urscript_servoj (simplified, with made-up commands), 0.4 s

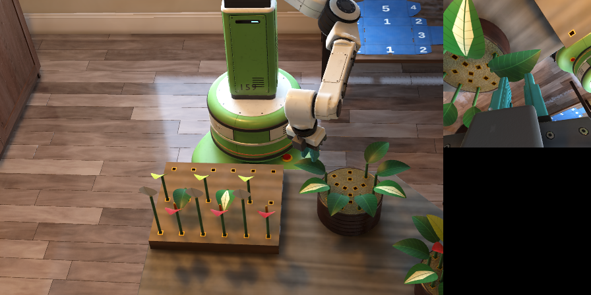R joints -71 67 91 82 -63 -97 19, 751 239 977, -18 12 -98, -52 -86 -1, 22. Torso joints 583. Base. Camera 2089 247 2351, -70 -13 -71, -11 99 -8
servoj([-1.2372, 1.1732, 1.5914, 1.4312, -1.1004, -1.7004, 0.3333])
rq_move(196)
set_torso([0.583])
set_base([0.000, 0.000, 0.0000])

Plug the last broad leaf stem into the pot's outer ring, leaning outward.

servoj([-1.2499, 1.0322, 1.5675, 1.6745, -1.0350, -1.6712, -0.0297])
